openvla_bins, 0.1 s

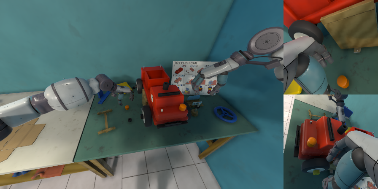R 328 -17 492, 8 76 64, -93 -16 32, 46, tips 21 25 154, 34 91 155, 9 91 155. L -123 52 752, 0 75 66, -73 45 -51, 75, tips 21 -10 153, 33 -105 155, 9 -105 154. Base. Head -9 41. Camera 1413, 0 -75 -66

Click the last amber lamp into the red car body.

128 128 128 128 128 128 99 128 128 128 128 128 128 128 128 128 127 128 128 128 128 128 120 128 125 128 128 131 128 128 131 128 128 128 128 128 128
